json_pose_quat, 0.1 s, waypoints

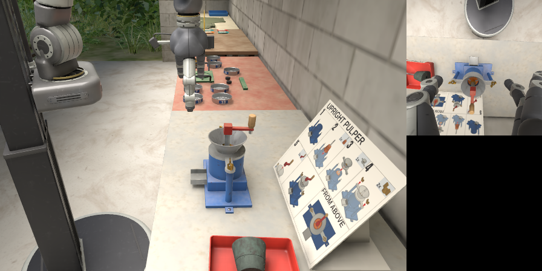R 378 -333 322, 1 0 -100, 40 92 0, 139, tips 0 -83 176, 30 123 159, 0 80 179, -30 122 159. Camera 78 -1076 623, 36 80 -48, 91 -41 0
{"arm": {"position": [0.378, -0.333, 0.322], "rotation": [0.005, 0.202, 0.979, 0.001], "gripper": 0.139, "thumb": [0.000, -0.083, 0.176], "index": [0.030, 0.123, 0.159], "middle": [0.000, 0.080, 0.179], "ring": [-0.030, 0.122, 0.159]}}

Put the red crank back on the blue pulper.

{"done": true}
